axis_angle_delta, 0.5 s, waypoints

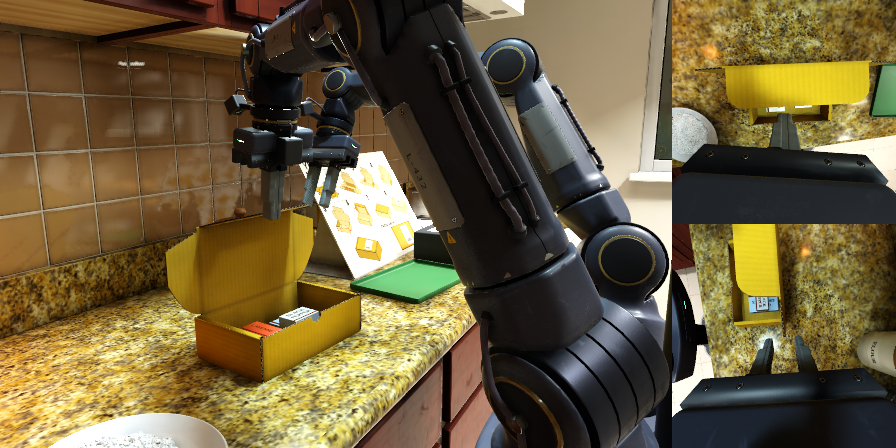R 556 -149 207, 3 42 -91, 100 -9 0, 30. L 498 51 220, 15 -6 -99, -22 -97 2, 0. Base. Camera 5 635 341, 54 -82 -19, -84 -54 -2

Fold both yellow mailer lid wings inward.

right position: 0.1 0.0 -0.1
left position: 0.8 5.4 1.1; rotation: -0.17 -0.11 -0.98 22.6
base: 0.0 0.0 0.0
